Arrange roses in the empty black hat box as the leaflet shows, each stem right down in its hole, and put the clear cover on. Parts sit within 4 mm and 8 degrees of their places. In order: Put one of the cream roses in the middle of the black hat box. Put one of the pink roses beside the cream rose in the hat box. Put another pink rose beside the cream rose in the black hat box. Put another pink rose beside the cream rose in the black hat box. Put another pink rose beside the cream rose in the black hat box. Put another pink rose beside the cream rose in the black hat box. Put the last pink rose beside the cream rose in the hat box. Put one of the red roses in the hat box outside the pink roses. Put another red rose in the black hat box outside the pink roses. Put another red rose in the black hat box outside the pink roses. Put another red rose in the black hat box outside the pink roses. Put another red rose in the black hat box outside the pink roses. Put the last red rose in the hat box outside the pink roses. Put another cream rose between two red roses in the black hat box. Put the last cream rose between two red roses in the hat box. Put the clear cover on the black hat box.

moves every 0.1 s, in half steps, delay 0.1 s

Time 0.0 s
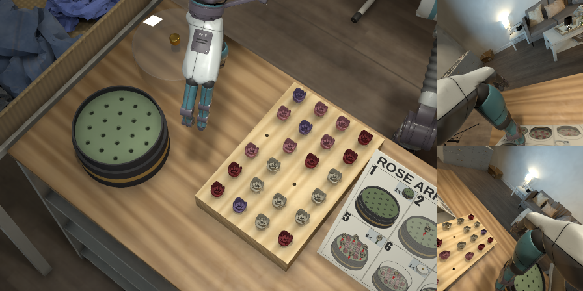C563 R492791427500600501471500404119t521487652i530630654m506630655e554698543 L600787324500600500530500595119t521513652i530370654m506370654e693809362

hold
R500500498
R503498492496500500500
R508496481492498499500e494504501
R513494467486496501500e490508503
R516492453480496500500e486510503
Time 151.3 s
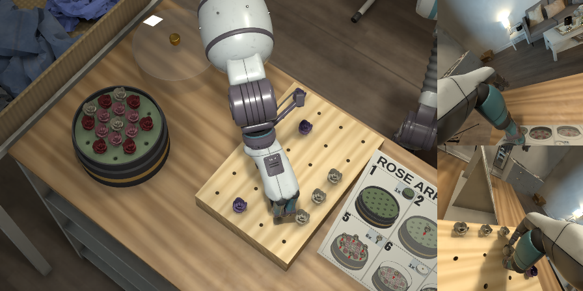C563 R527840392499600500532501405018t521531653i523585655m509555593e500773527 L600787324500600500530500595119t521513652i530370654m506370654e693809362

Rt500504500i499500500
Rt500502499i500498499
Rt500505499i501493499m500500497
Rt501508498i502489498m500499496
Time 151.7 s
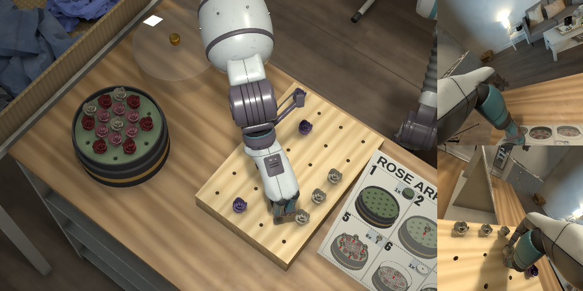C563 R527840392499600500532500405016t521533653i523584655m509555593e500773527 L600787324500600500530500595119t521513652i530370654m506370654e693809362

R500486500t501509498m500500496
R500462500t501511498i501490498m500500496
R500430500m500500496
R500404500500502500500m500500496
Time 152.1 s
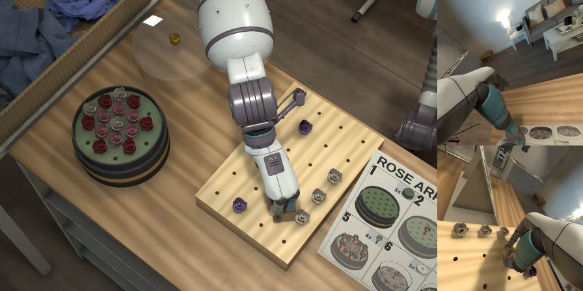C563 R527836392499600500532500405014t521533653i523582655m509555587e501772528 L600787324500600500530500595119t521513652i530370654m506370654e693809362

R483394507500508500500t501510498m500500496
R457400514500516500500
R426424526500522498500i502489497m500500496
R403450532500526498500
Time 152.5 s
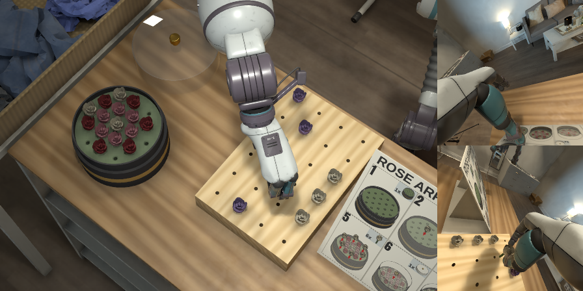C563 R522816393499600500525500403014t521534653i523582655m509555582e501772531 L600787324500600500530500595119t521513652i530370654m506370654e693809362

R390476537502526500500
R386490537502526500500m500501498
R386498537502526500500
R385502536502526502500
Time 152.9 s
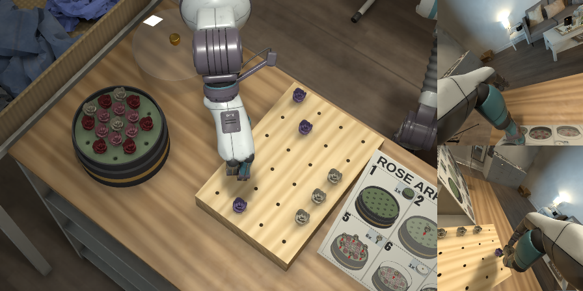C563 R500810400501600500508500400015t521533653i523582655m509555579e501786536 L600787324500600500530500595119t521513652i530370654m506370654e693809362

R384504538502526502500
R384504538502526502500
R384504538502528502500
R383502536502528502500
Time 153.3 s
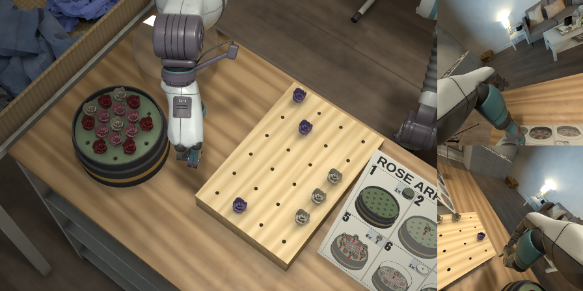C563 R478810408501600500490500401015t521533653i523582655m509556578e501796538 L600787324500600500530500595119t521513652i530370654m506370654e693809362

R385502536502526502500
R384502538502526502500
R384502538502526502500
R382502538502526502500
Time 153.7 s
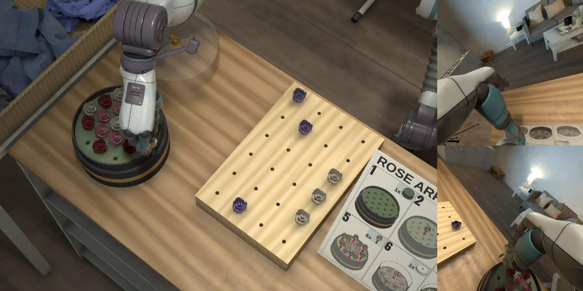C563 R455811415501600500472500404015t521533653i523582655m509556578e501796538 L600787324500600500530500595119t521513652i530370654m506370654e693809362

R382502538502526504500
R384502538502528504500
R392502537500526504500
R407500530500522502500
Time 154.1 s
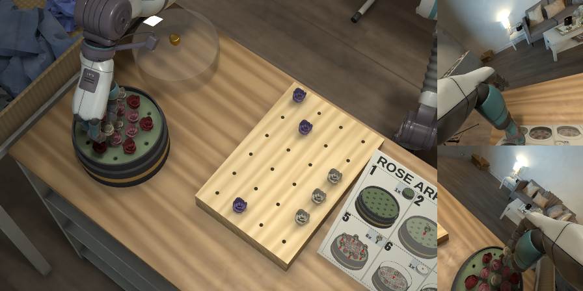C563 R432811422501600501455501411015t521533653i523582655m509556578e501788537 L600787324500600500530500595119t521513652i530370654m506370654e693809362

R434506520500514502500
R465512509502508504500
R490516503
hold
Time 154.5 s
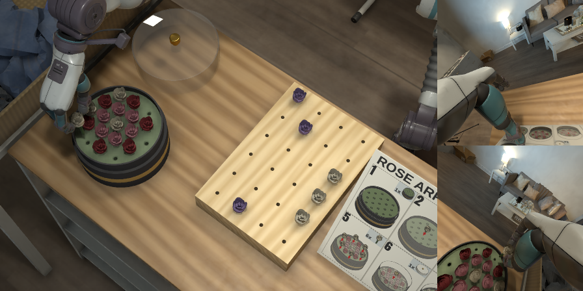C563 R421812426500600501448501415015t521533653i523582655m509556578e501783536 L600787324500600500530500595119t521513652i530370654m506370654e693809362

hold
hold
hold
R502512500
R506526501
